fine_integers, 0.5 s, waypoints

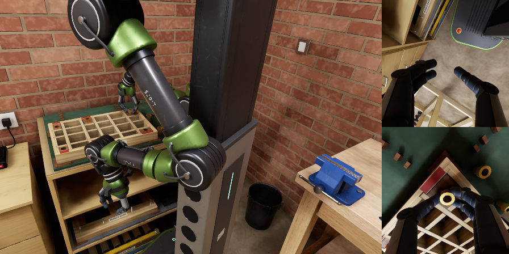R 534 -178 931, -8 -5 -100, -86 -50 10, 14, tips 0 -15 143, 12 16 145, -12 16 145. L 133 229 834, 20 3 -98, -97 -15 -21, 32, tips 0 25 145, 12 -24 146, -12 -24 146. Base. Camera -417 563 1513, 51 -70 -49, -78 -62 7
53389,-17807,93143,26453,-15246,-642,1375,0,-1494,14347,1151,1604,14512,-1152,1579,14522,13285,22871,83448,-22566,19425,-2037,3232,0,2525,14543,1152,-2417,14613,-1151,-2417,14613,0,0,0

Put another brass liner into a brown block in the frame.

53607,-17695,94955,26588,-15311,-575,2090,0,-1952,14403,1151,2017,14544,-1151,1980,14564,13403,22858,83453,-22579,19435,-2025,3236,0,2524,14529,1151,-2450,14622,-1151,-2450,14622,0,3,3
